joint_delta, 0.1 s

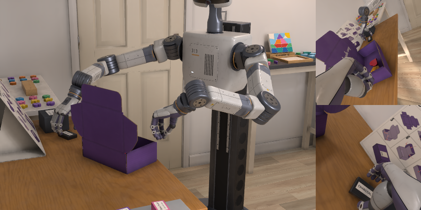R joints 63 53 -67 87 54 -58 35, 659 -317 856, 0 0 -100, 100 3 0, 66, tips 15 6 124, 21 88 125, 4 88 125, -13 88 122, -27 90 109. L joints 61 36 -40 71 97 -85 -57, 627 202 952, 3 -17 -98, -15 97 -17, 0, tips 14 -44 122, 22 -53 126, 4 -50 125, -13 -51 122, -27 -53 110. Torso joints 650. Base. Camera 1713 1162 1493, -71 -64 -28, -67 74 0

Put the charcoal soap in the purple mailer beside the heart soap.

R495498482492492522510499t500500500i500500500m500500500r500500500l500500500 L500500500499500500499500t500500499i499503499m500500500 B500500500
